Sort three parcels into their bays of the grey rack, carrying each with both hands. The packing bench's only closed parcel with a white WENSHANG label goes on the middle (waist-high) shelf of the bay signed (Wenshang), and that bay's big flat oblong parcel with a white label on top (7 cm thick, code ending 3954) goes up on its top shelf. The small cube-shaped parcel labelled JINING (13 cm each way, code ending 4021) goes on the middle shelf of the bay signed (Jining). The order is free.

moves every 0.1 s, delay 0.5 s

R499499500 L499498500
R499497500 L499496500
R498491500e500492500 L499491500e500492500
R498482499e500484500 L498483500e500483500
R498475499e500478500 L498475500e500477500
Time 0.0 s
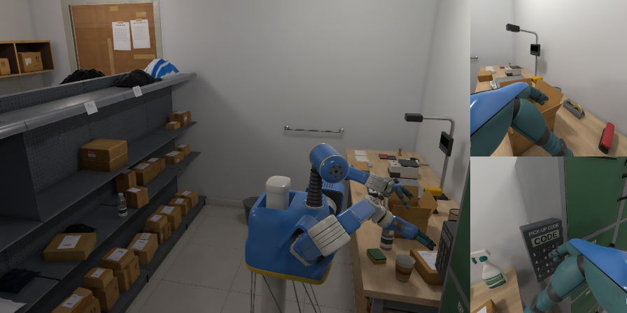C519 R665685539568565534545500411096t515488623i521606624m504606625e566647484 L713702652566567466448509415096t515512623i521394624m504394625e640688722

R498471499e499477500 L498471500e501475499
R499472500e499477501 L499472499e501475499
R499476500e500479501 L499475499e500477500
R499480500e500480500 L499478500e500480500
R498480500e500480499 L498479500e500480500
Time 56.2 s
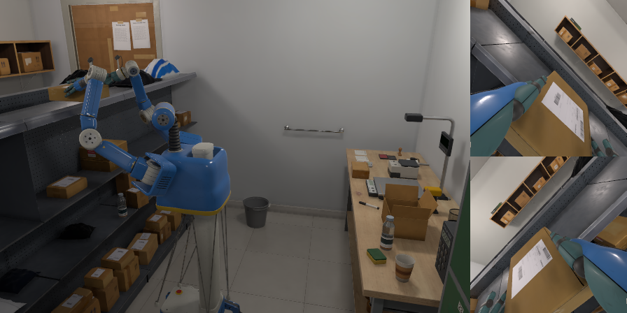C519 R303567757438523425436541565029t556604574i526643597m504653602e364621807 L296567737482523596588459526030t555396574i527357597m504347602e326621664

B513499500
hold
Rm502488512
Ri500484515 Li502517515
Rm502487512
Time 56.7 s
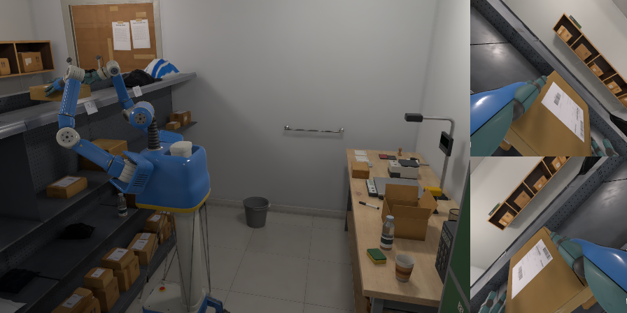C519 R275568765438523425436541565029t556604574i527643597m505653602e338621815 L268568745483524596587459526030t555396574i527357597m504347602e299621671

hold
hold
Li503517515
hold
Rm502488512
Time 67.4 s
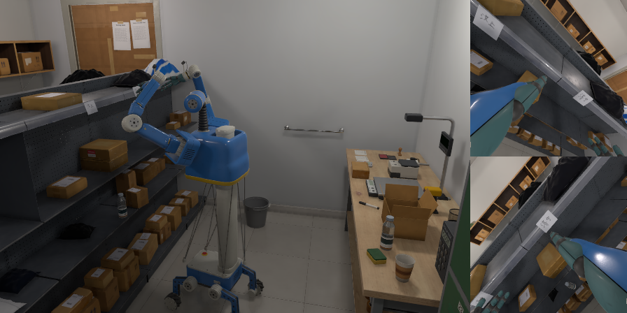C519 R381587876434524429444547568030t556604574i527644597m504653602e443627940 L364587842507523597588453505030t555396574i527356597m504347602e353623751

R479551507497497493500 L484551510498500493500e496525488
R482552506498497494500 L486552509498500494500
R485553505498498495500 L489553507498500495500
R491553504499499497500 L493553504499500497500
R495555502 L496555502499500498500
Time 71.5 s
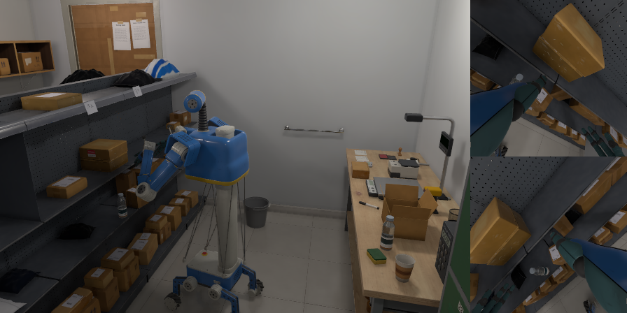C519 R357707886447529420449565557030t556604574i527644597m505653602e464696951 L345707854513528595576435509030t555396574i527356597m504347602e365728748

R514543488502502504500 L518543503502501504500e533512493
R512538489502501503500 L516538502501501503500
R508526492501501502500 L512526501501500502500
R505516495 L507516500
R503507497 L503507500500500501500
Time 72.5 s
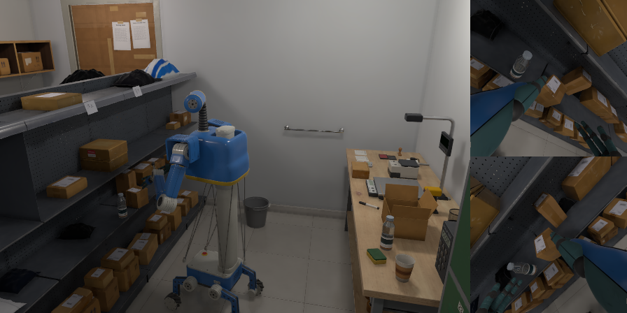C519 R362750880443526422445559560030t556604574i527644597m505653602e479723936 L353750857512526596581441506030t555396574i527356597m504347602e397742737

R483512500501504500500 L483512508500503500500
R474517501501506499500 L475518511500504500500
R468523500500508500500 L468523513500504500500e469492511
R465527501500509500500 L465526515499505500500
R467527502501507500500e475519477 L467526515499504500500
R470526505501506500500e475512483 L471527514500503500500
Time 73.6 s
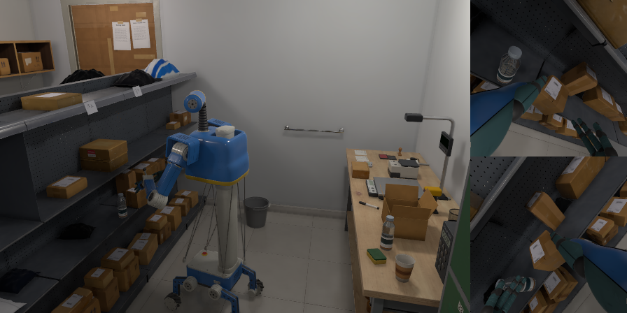C519 R346763881434526430453558566030t556604574i527644597m505653602e467736923 L338763865520527594581442500030t555396574i527356597m504347602e381738744

R486519508 L487519508
R490512505 L490513506
R494507503 L494508504
R498502501
R500500500
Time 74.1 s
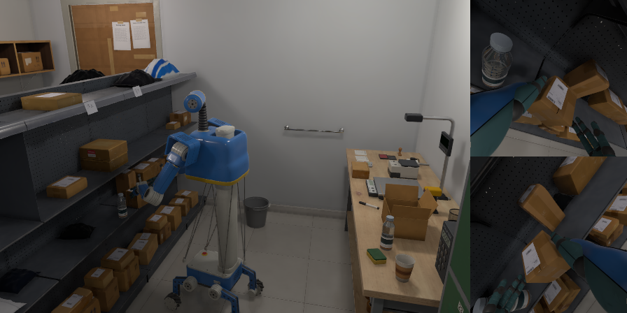C519 R332778885431527432455558568030t556604574i527644597m505653602e456738919 L325778872522527594581442498030t555396574i527356597m504347602e374737754

hold
hold
hold
R501499498500499500500 L502499501500502500500
R501498496499498500500 L503499502500504500500
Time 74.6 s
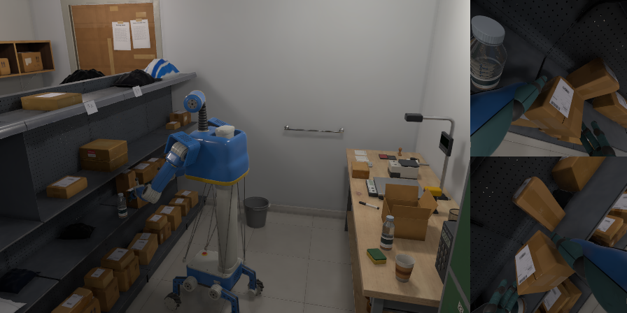C519 R327785888431527433455558568030t556604574i527644597m505653602e451738918 L320785875522527594581442498030t555396574i527356597m504347602e370736760

R501498494498495501500 L504498503501507499500
R501498493498493501500 L506497504502510499500
R500498493498491501500 L505497503502511499500
R500498492498491501500 L505498503502510499500e476478507
R500495493498492501500i501500500m499500500 L505496504502509499500i500503503m500501500e491492507
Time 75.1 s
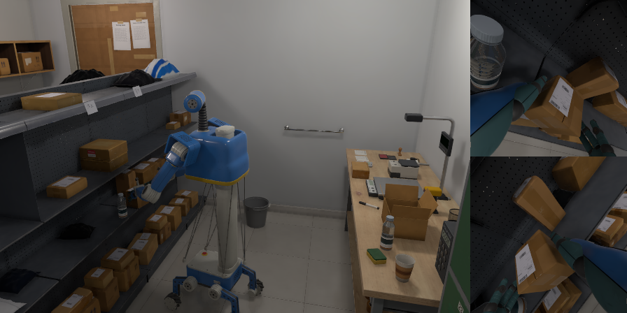C519 R327785888432527432455558568030t556604574i527644597m505653602e450738918 L321785875523527593581442497030t555396574i527356597m504347602e370736760

R499492492497493501500m500499501 L508492506502508498500i500503503m500501501e501502505
R500487492497494502500m500498503 L510485506502506498500i500503503m500503503e501501500
R502482491m501496505 L512480505m501503503e497495495
R510477486i502495506 L517476500502503500500i502504505m502504505e491486490
R517474481499496502500i502494507m502493508 L525473496i502505505m502506508e493485484
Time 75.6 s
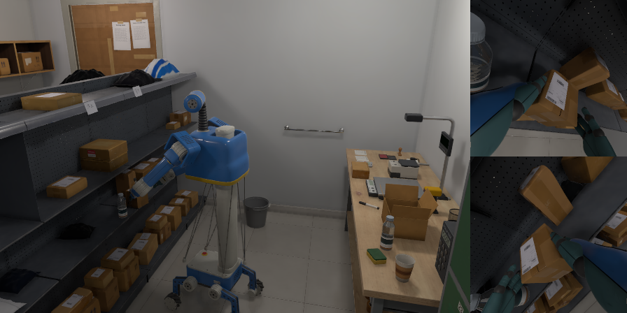C519 R328785885439524424447559561032t556604574i526646594m504656599e446731925 L322785876536524590579441484031t555396574i527355595m504345600e357725761

R525475477i502494508m502493508 L535474493i503505506m503507509e507500476
R530477476498495502500i503493508m502492509e521499507 L542476491502502499500
R535479474498494502500i503492509e523498508 L548478489503501499500i503506507
R536479474498494502500i503490510e524496508 L549478489504500500500i503506507m503507509
R536482474498493502500m502492509 L548481490503500500500i503507508m503508510
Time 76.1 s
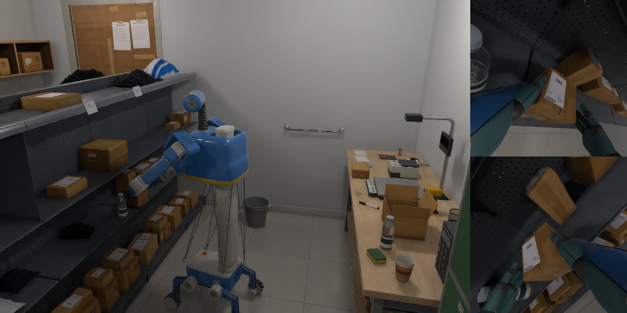C519 R329780884443523421445560558034t556604574i526648591m503658596e446727929 L324780875541523588577440480034t555396574i525352591m503343596e354720758

R533483476498493502500m502492509 L543481492503501500500m503509510
R526487479497493502500i502490510m502492509 L534484495504502500500i503508509m503511512
R517490482i502490511m502492510 L526488499i503508510
R509492486i502489511m502491510 L517491503504503499500i503509510m504511512
Rm501490511 Li503509510m504512513
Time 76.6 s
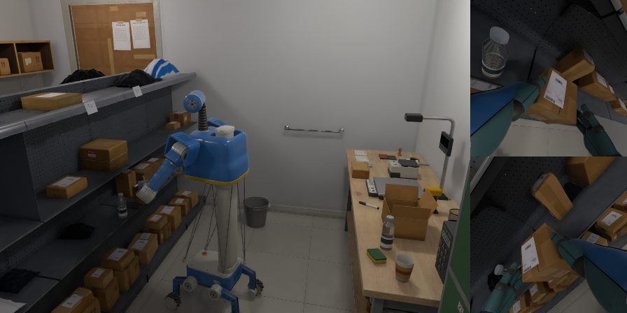C519 R345771876445524420444560557032t556604574i526646594m504656598e461729931 L340771867538524589578440483034t555396574i526353591m503343597e367727743

Ri502491510 Li503510511
Ri502491510m501490510 Li502511513m503513513
Li502510511m503513513
Ri503490510 Li502512512m503513513 B500499500
R499494488497494503500m502490511 Li502511511m503513513 B500495501
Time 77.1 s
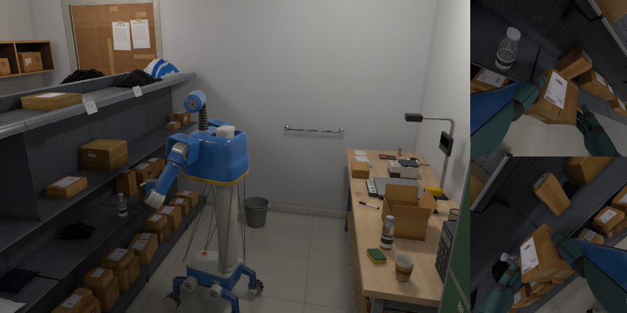C519 R357767871447524419442560555031t556604574i527645595m504655600e471729931 L352767862534525591579440487033t555396574i527353593m504344598e381733735

B500486504
Ri503490511m502489511 B500476507
Rm502490510 Li501510510 B501466510
Ri503489511 B501457512
Ri503491509m502489510 B501449515
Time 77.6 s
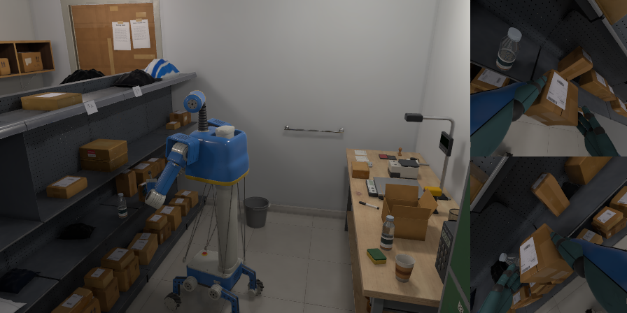C519 R357767872447525419443560556030t556604574i526644596m504654601e472729931 L352767861533525591579440488030t555396574i527356596m505346601e381733735

B501443517
Ri503490510m502489510 B501437518
R499494488m502489511 B501434519
Rm502488512 B502431520
Ri503489510 B502430520
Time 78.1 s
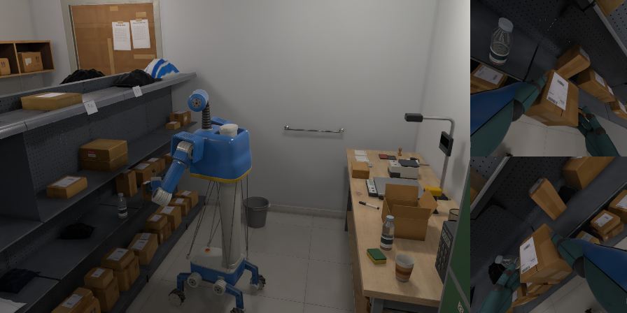C519 R362767883450526417441560554030t556604574i527644596m504654602e475729944 L357767872530525592579440491030t555396574i527356597m504347602e390734746

B502429521
Rm502489511 B502432520
B502435519
Ri502489510 B501439518
Ri502489511 Li501511510 B501445516
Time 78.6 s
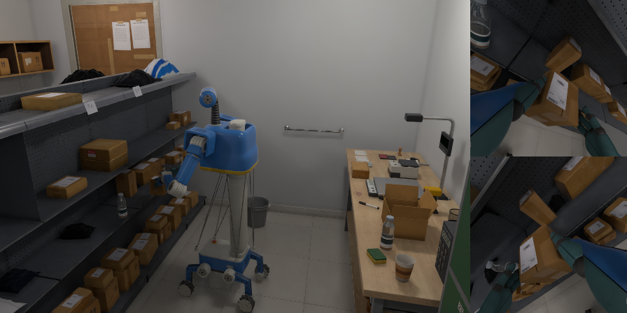C519 R372767907456525414437560550030t556604574i527644596m504653601e480729975 L368767897523525594580440496030t555396574i527356597m504347602e408734772

B501453513
B501461511
B500470509
Li500511511 B500479506
Rm502490510 Lm502511511 B500489503
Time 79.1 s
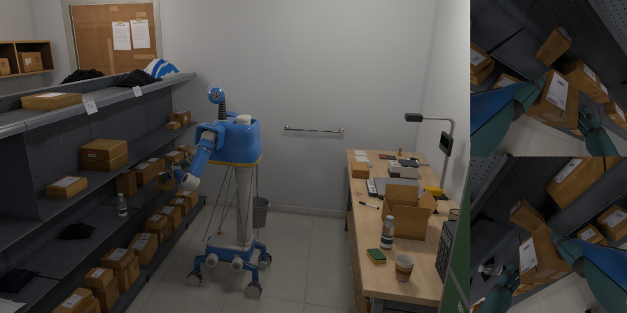C519 R380767933462525411434560545029t556604574i527643597m504653602e482729999 L377767922517526595580440502030t555396574i527356597m504347602e426734800

Ri502490510
Li501510510
Lm504510510
Li502510510
hold
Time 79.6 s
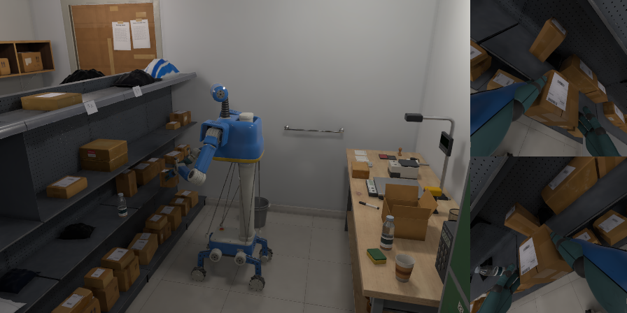C519 R383767946465525410433560543029t556604574i527643597m504653602e483729999 L380767935513526596580440505029t555396574i527357597m504347602e435733816

hold
hold
Li502510510
Ri502489511m502489511
Lm505510510
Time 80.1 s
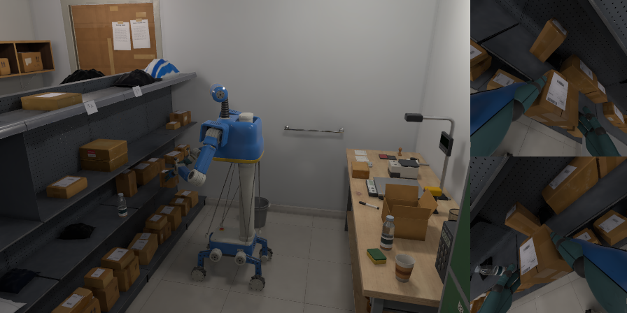C519 R383767945465526410433560543030t556604574i527644597m504654602e483729999 L380767934513525596580440505030t555396574i526356597m504347602e435733817

R501493487 L507492510
R501488487 L506487511
R500480487 L506480511i502510510
R499468488 L504468511m504510510
R498457488 L504457512i502511510
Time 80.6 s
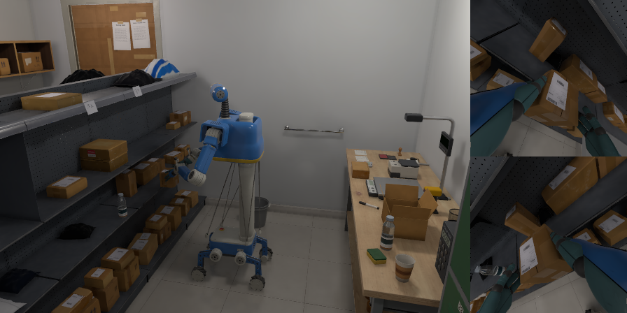C519 R383767946465525410433560543030t556604574i527644597m504653602e483729999 L380767934514525596580440505030t555396574i526356597m504347602e435733817

R498446488496494503500 L502446512m504510509
R497440488e478476515 L503441512e472481497
R497438488e475473516 L503437512
R497439489e474472514 L503438511i502511511m504511510
R498438489e475472513 L502438511
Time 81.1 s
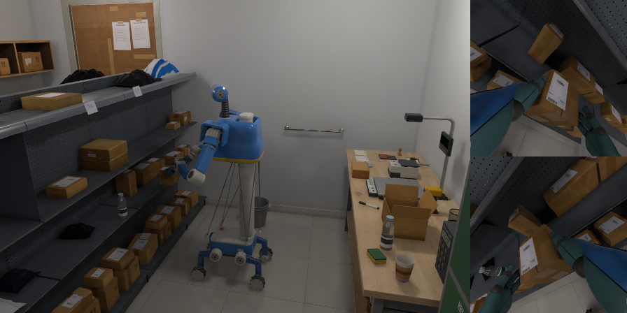C519 R382759946465525410433560543030t556604574i527643597m504653602e482727999 L380759934513525596580440505030t555396574i527356597m504346602e434733816

R498438489e475471511 L502439511m504512511
R498438488e475471509 L503438511
R498439489e475471507 L503438511i501512512
R498438489e476470506 L503437511
R498439489e477471504 L502439511m503512512
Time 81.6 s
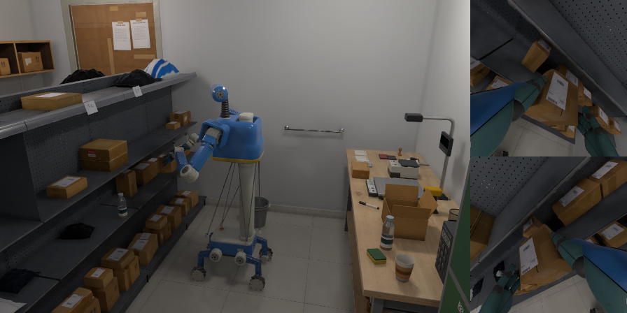C519 R380735946464525410433560544030t556604574i527644597m504653602e474717999 L378735935513526596580440505030t555396574i527356596m505346601e423725815

R494444490e477474500 L499444512
R488453492e478480497 L493452513i501513513
R478464495e479487494 L483464516
R467476498i502488511e479493492 L472476519
R457489500 L462489522m503513513
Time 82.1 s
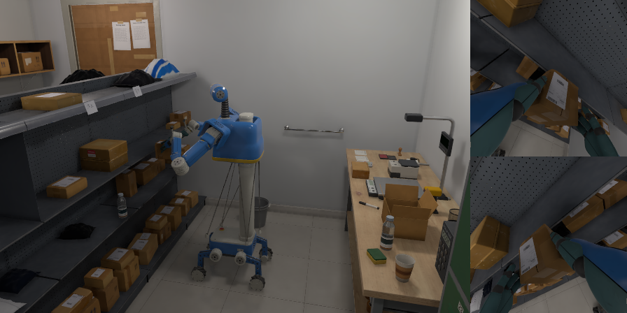C519 R378703947464525410433560544030t556604574i527644596m504654602e463702999 L375703936512526596580440506030t555396574i527356596m505346601e408713818

R451497502 L455496523505507500500i500514514
R449500502 L453500523m503513514
R449500502i502487511m502488512 L454501523m503513513
R449499501496494503500 L454500524i501513512
R451500501i502487512 L456500524i501514513m504511511
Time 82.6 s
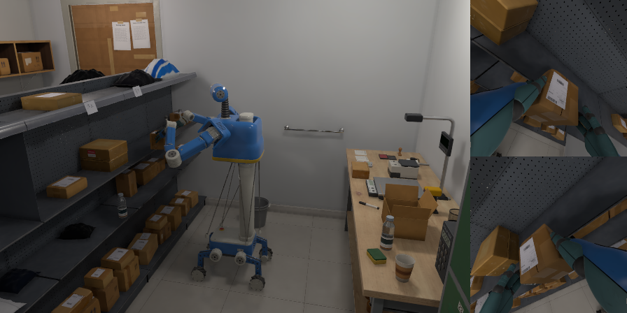C519 R366687950464526410433560544030t556604574i527644596m504654601e453690999 L364687940513526596580440506031t555396574i527356596m505346601e397701824

R453502500i503489510 L458501524i501512511m504512511
R458504498i503490510 L463504522i501513511
R466505496i503489511m502488512 L471506520
R474507493 L480507518i502512510m504511510
R484508491496494502500 L490508515i502512510m504510509
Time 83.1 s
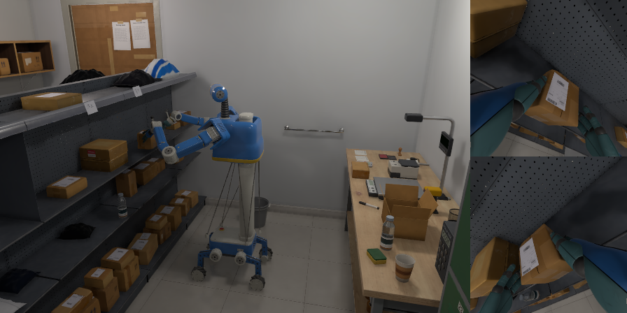C519 R339688958464525410433560544030t556604574i527643596m504654601e442690999 L336688947514526596580440505029t555396574i526357598m504347603e390698836

R492508488i502488512 L497508513i502512511m504509509
R498507487i502487513 L503508512
R501506486m502487512 L507506511
R502502486 L509503511i501511510m503509509
R503500485 L509500511i501510510
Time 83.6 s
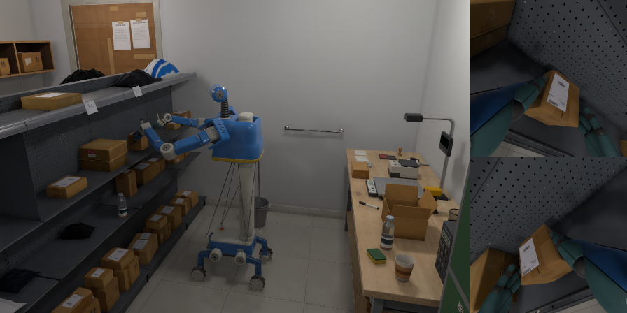C519 R319693964464525410433560543030t556604574i527644596m505654601e431690999 L317693952514525596580440504028t555396574i526359599m504348604e385696849

R503499485i502489510m501489511 L509498511
hold
Ri501490510m500490510 Lm503509509
Ri501490509
Lm502509509
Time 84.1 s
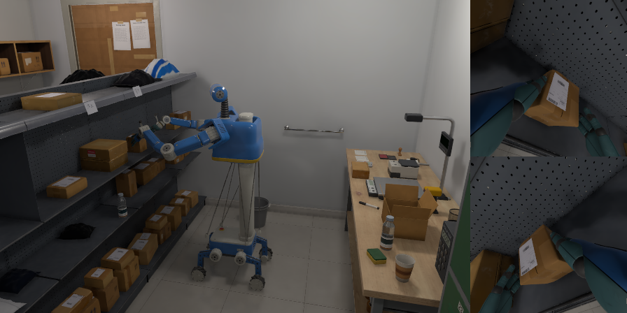C519 R317698965464525410433560544028t556604574i527642598m505652603e430692999 L314698953513525596580440505029t555396574i527357598m505347603e385698851

R503498487i500491509m500490509 L508498510i500511511
R503497488e496502494 L508497509
R504496491i500491508m499491509 L507496506
R505496495i500491508m499491509 L506495502
R506495499m500492508 L504494497
R506494503 L503493493
R508493506 L503494490i500509508e501500495
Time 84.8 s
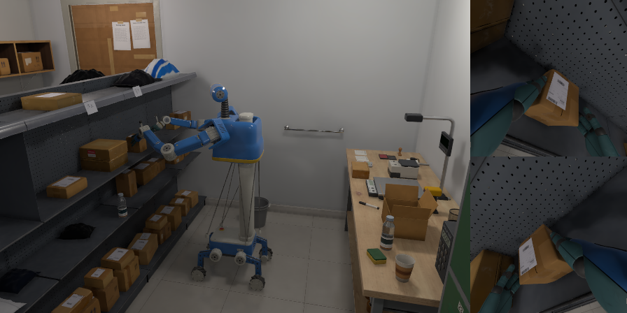C519 R317698964464525410432559544028t556604574i528642598m505652603e430692999 L315698953513525596580441505030t555396574i528356597m505346602e385698851

R511493508 L505494487m501505504
R518493507i500497503m501496504 L512493485i500504503
R527492504i500505495m500505495 L521493484i500498498m498493493
R536490498i499508492m500508492 L533491484i500492493m498491491
R545489492i499509492 L543489484i500491492
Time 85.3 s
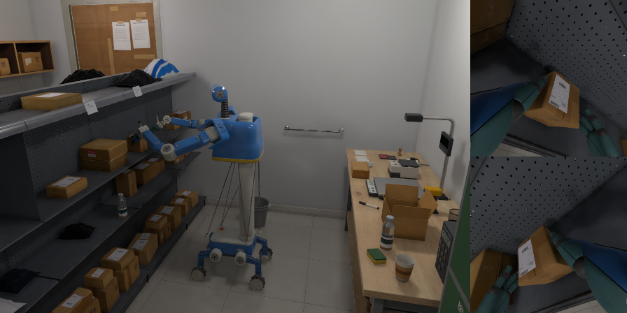C519 R318697966466523409431560541025t556604574i526639601m504649607e431692999 L314697951515524596580440502026t555396574i527361602m505351606e386698850

R550488489m500505495e529498522 L549487485i500492492m499496496
R552487488i500502498e529495521 L550487485i500495494
R551487488i500501499e528493519 L551488485
R551488488i500501498 L550488486
R548489489i500500499 L547489487
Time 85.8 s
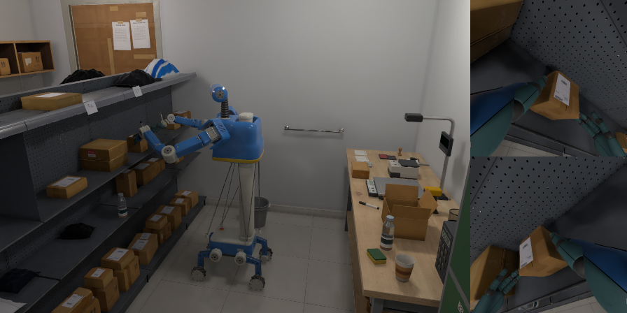C519 R327694969468521408430560538022t556604574i527636604m505646609e439693999 L320695944518522596580440499022t555396574i527367607m505353608e389699840

R543490489 L542490488
R532491492i500499500 L532492491
R521494495i500499500 L521494494500501500500
R512497497i501503496 L511496496
L505498498
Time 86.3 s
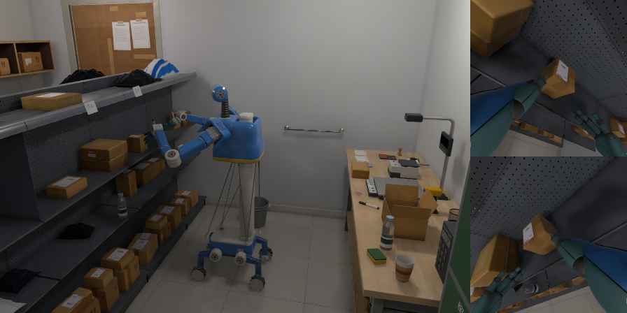C519 R354688963468521408430560538030t556604574i527644596m505653602e454691999 L347688935518522596580440499030t555396574i527357597m504346602e397701824

hold
L501499500
Ri500503496
Ri500499500
Ri500503496
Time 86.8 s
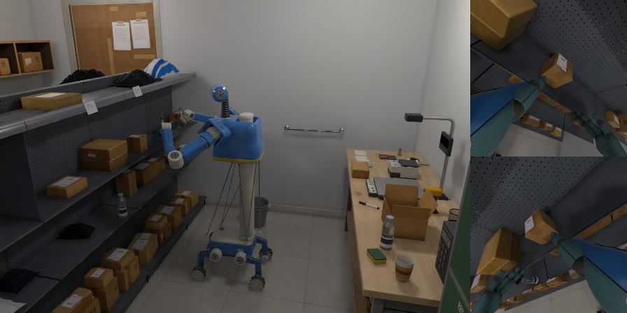C519 R369685959468521408430560538027t556604574i526639602m505653602e463689999 L362685931518522596580440498030t555396574i527356596m504346602e401701817

Ri500503496
hold
hold
hold
hold
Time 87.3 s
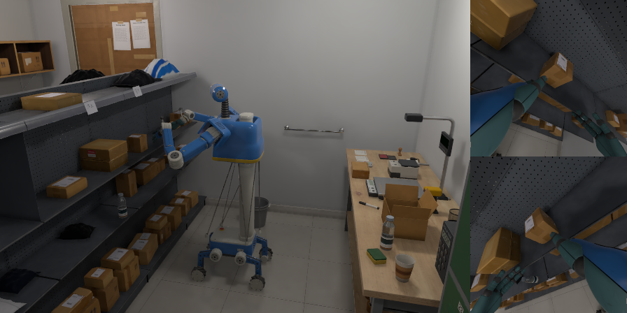C519 R370685959469521407430560538028t556604574i526639602m505653602e463689999 L362685931519522596580440498030t555396574i527356596m504346602e401701817

hold
hold
hold
hold
hold
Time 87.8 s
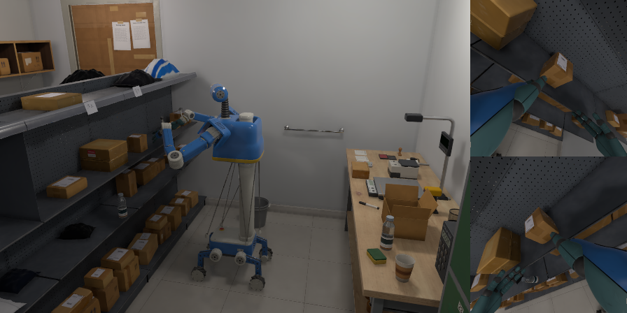C519 R369685959469521407430560538028t556604574i526640601m505653602e463689999 L362685931519522596580440498030t555396574i527356596m504346602e401701817

hold
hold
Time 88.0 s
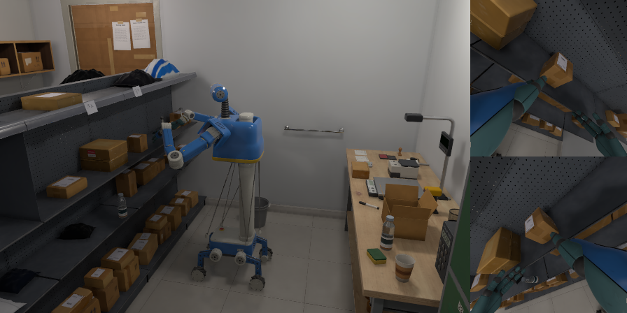C519 R369685959469521407430560538028t556604574i526640601m505653602e463689999 L362685931519522596580440498030t555396574i527356596m504346602e401701817

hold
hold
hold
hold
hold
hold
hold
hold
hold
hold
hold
Ri500499500
Ri500503496
hold
hold
hold
hold
Ri500499500
Ri501503496
hold
hold
hold
hold
Ri500499500
Ri500503496
Ri500503496
hold
hold
hold
hold
hold
hold
hold
hold
hold
hold
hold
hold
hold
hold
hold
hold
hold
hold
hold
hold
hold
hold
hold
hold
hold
Ri500499500
Ri500503496
hold
hold
hold
hold
hold
Ri500499500
Ri501503496
hold
hold
hold
hold
Ri500499500
Ri500503496
Ri500503496
hold
hold
hold
hold
hold
hold
hold
hold
hold
hold
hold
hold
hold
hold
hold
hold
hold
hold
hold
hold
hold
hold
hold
Ri500499500
Ri500503496
hold
hold
hold
hold
hold
Ri500499500
Ri501503496
hold
hold
hold
hold
Ri500499500
Ri500503496
Ri500503496
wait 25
Ri500499500
Ri500503496
done
